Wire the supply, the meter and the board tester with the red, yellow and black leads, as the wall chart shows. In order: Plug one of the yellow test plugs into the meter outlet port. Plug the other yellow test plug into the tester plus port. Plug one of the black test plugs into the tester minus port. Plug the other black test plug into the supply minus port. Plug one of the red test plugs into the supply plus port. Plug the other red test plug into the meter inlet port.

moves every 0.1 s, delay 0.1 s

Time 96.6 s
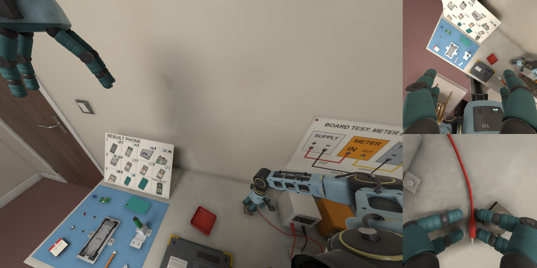C538 R568683330503600493407500462019t519483609i519518609m481517609r481482609e605579289 L433521315500600500594500534112t519566631i519434631m481434631r481566631e422503249

R512500496506504502500
R513499495504504501500
R509499496503503501500
hold
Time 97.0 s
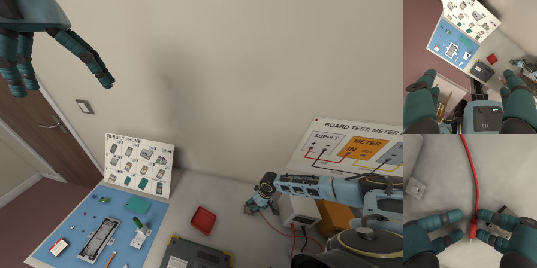C538 R571683330501600499406500465019t519483609i519518609m481517609r481482609e607576286 L433521315500600500594500534112t519566631i519434631m481434631r481566631e422503249

hold
hold
hold
hold
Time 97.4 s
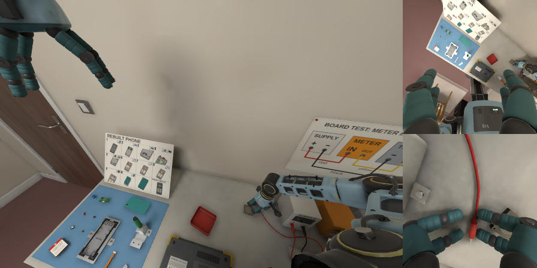C538 R572683330500600500406500467019t519483609i519518609m481517609r481482609e608576286 L433521315500600500594500534112t519566631i519434631m481434631r481566631e422503249

R499500494500507500500
R498500490500514500500
R498502490500514500500
R498504494
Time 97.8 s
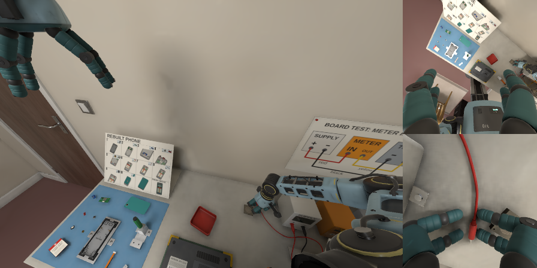C538 R572683328500600500403500475019t519483609i519518609m481517609r481482609e608575285 L433521315500600500594500534112t519566631i519434631m481434631r481566631e422503249

R499504497
Rm500501500
R500504498i500500501m500501501r500500501
Rt500499501
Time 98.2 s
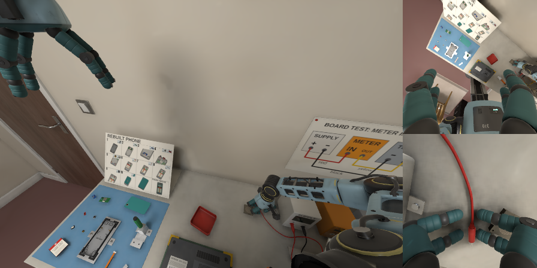C538 R572684328500600500402500480018t519483608i519517608m481517608r481482608e608576286 L433521316500600500594500534112t519566631i519434631m481434631r481566631e423503250

hold
Rm500502502
Rt500504501i500496501m500496501r500504501
hold
Rt500504501i500496501m500496501r500504501
Rt500504501i500496501m500496501r500504501
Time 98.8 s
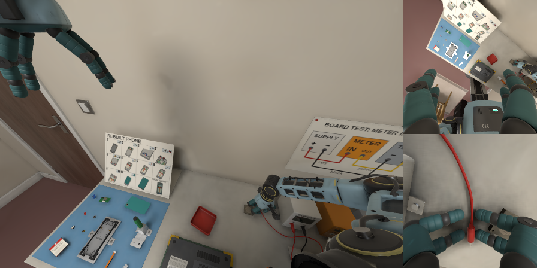C537 R572684328500600500402500480012t519486608i519514608m481514608r481486608e608576286 L433521316500600500594500534112t519566631i519434631m481434631r481566631e423503250

Rt500504501i500496501m500496501r500504501
Rt500504501i500496501m500501501r500499501
Rt500504501i500496501
Rt500505500i500495500
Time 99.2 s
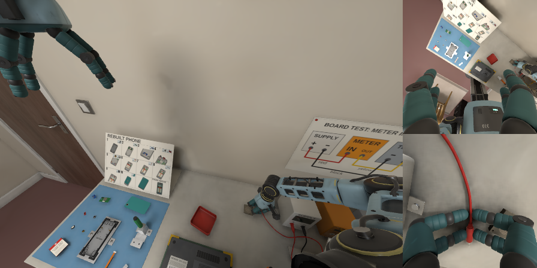C537 R572684328500600500402500480002t519491609i519510609m481512608r481487608e608576286 L433521316500600500594500534112t519566631i519434631m481434631r481566631e423503250

Rt500504501
Rt500500501i500500501m500500501r500500501
Rt500503497i500494496m500494497r500506497
Rt500506495i500489492m500489493r500511493
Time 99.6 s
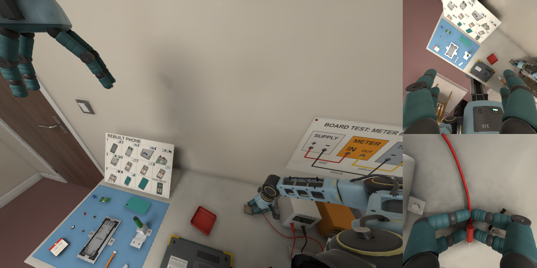C537 R572684328500600500402500480000t519493609i519509609m481513609r481487609e608576286 L433521316500600500594500534112t519566631i519434631m481434631r481566631e423503250

R500503498t500509493i500486489m500486490r500514490
R500500498t500508494i500487490m500488491r500512491
R500496498r500512492
R500491498i500489491
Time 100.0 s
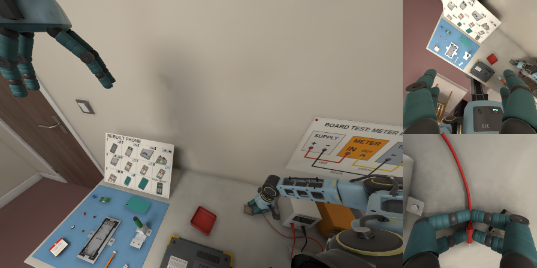C538 R572684328500600500402500480000t519495607i519506607m481510607r481489607e608576286 L433521316500600500594500534112t519566631i519434631m481434631r481566631e423503249

R499486498
R499483499t500505496i500491494m500491494r500509494
R499483499t500505497i500493495m500494496r500506496
R500488499i500492495m500493496r500507496
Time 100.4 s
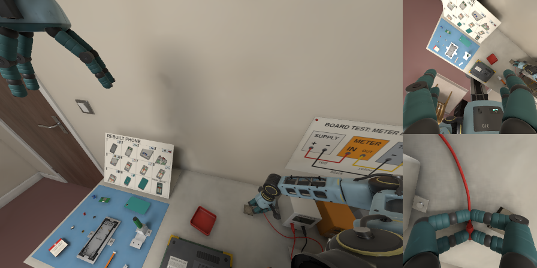C538 R572680327500600500402500480000t519495607i519506607m481509607r481491607e609573284 L433521315500600500594500534112t519566631i519434631m481434631r481566631e422503249

Ri500491494m500492495r500508495
R500497499t500506496i500490493
Rt500507495m500491493r500509493
Ri500489492m500490493r500510493
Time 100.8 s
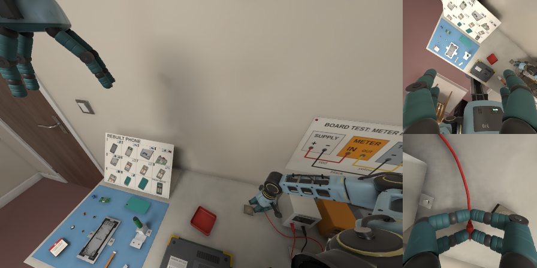C538 R572678327500600500402500480000t519495608i519506608m481509607r481491607e610572284 L433521315500600500594500534112t519566631i519434631m481434631r481566631e422503249

Ri500489491
Rt500508494i500488491m500489492r500511492
R503502498500504500500i500488490
R508505498500507500500
R511509497500509500500
R511512497500509500500m500488491
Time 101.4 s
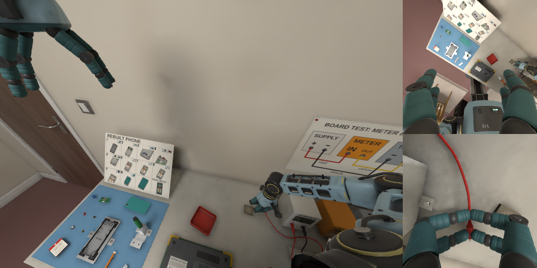C538 R574679327500600500401500485000t519495608i519506608m481509607r481491608e610572284 L433521315500600500594500534112t519566631i519434631m481434631r481566631e422503249

R508512497500507500500
R505510498501505500500
hold
R501503499
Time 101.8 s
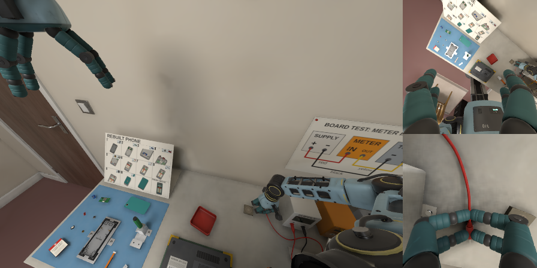C538 R576682327500600500400500492000t519495608i519506608m481509608r481491608e610573284 L433521315500600500594500534112t519566631i519434631m481434631r481566631e422503249

R501503499500501499500
hold
R501502499
R501501499499500500500
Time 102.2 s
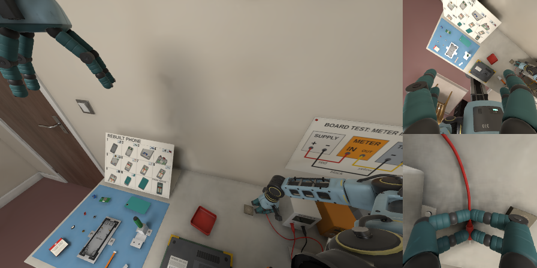C538 R576683327500600501400500492000t519495608i519506608m481509608r481491607e610573284 L433521316500600500594500534112t519566631i519434631m481434631r481566631e423503250

hold
hold
hold
hold
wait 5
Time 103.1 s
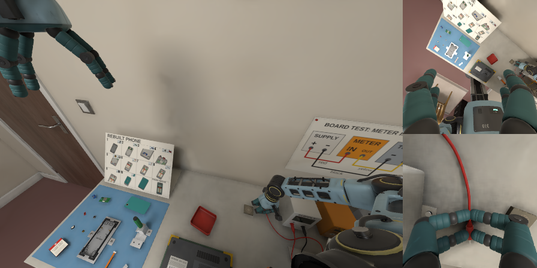C538 R576682327500600501400500492000t519495608i519506608m481509608r481491607e610573284 L433521316500600500594500534112t519566631i519434631m481434631r481566631e423503249

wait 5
R500499499500500500500
hold
hold
hold
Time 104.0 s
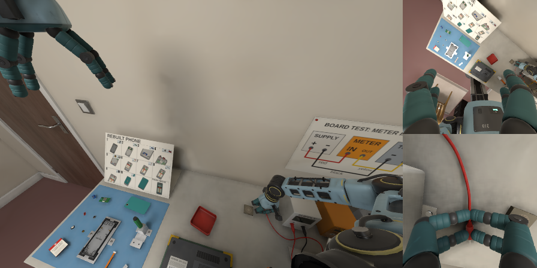C538 R576682327500600501400500492000t519495608i519506608m481509608r481491608e610573284 L433521316500600500594500534112t519566631i519434631m481434631r481566631e422503249

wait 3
Rr500512491
hold
Rt500505495i500491492m500491493r500509493
Rt500498498i500500497m500498497r500502497
Rt500490501i500508501m500506501r500495501
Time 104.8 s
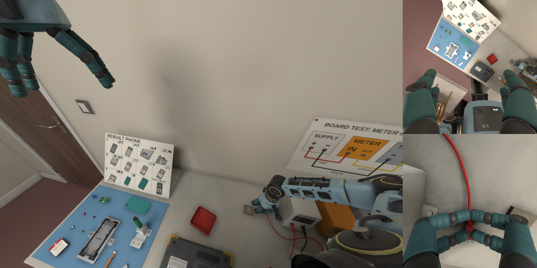C538 R576682327500600501400500492000t519494608i519506608m481509608r481490607e610573284 L433521315500600500594500534112t519566631i519434631m481434631r481566631e422503249

Rt500489502i500510502m500508502r500493502
Rt500490502i500510501m500509502r500492502
Rt500496500i500505500m500505501r500495501
Rt500499500i500502500m500501500r500498500
